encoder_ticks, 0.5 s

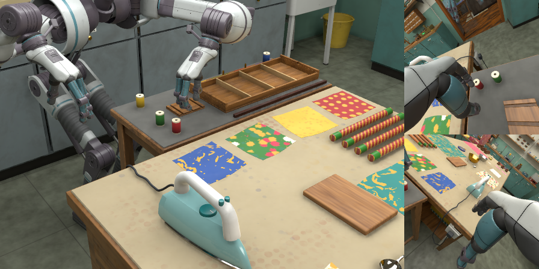R joints 29 82 39 112 83 -86 17, 603 -574 188, 0 0 -100, 100 0 0, 119, tips 21 -14 152, 30 130 154, 6 130 155. L joints 122 16 -72 89 94 -71 -14, 723 -199 94, -1 0 -100, -8 100 0, 46, tips 22 -24 153, 30 -91 154, 5 -91 155. Torso joints 274. Base. Camera 1597 -1316 808, -51 69 -51, 80 60 0
2375,2986,2489,3319,2988,1065,2240,119,21,-14,152,30,130,154,6,130,155,3436,2228,1224,3058,3121,1245,1893,46,22,-24,153,30,-91,154,5,-91,155,274,0,0,2048

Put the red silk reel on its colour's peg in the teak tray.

2375,2985,2489,3319,2988,1066,2240,119,21,-14,152,30,130,154,6,130,155,3433,2172,1203,3034,3089,1274,1922,46,22,-25,153,30,-91,154,5,-91,155,274,0,0,2048
